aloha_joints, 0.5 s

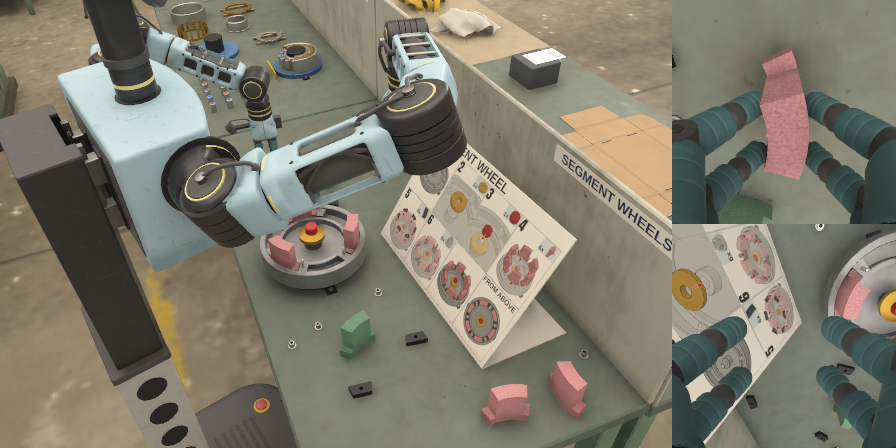R joints 114 34 -107 98 -71 85 90, 471 -118 301, 0 0 -100, -86 51 0, 44, tips 18 -30 131, 19 30 131, -19 30 131, -19 -30 131. L joints 78 76 -107 111 76 -65 -72, 391 353 65, 0 0 -100, 33 94 0, 21, tips 19 19 131, 19 -18 132, -19 -18 132, -19 19 131. Torso joints 782. Base. Camera -107 -832 919, 38 66 -65, 83 -55 -7
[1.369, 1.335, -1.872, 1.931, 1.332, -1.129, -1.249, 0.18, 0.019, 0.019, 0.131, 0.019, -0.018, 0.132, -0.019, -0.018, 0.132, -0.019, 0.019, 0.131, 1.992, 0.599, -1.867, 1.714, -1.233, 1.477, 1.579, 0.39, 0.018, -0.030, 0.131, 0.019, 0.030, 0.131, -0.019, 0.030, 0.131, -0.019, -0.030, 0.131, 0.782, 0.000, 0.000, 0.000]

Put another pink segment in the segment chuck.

[1.379, 1.342, -1.866, 1.945, 1.337, -1.145, -1.254, 0.03, 0.019, -0.005, 0.118, 0.019, 0.018, 0.109, -0.019, 0.018, 0.109, -0.019, -0.017, 0.109, 1.993, 0.600, -1.867, 1.715, -1.233, 1.477, 1.579, 0.39, 0.018, -0.030, 0.131, 0.019, 0.030, 0.131, -0.019, 0.030, 0.131, -0.019, -0.030, 0.131, 0.782, 0.000, 0.000, 0.000]
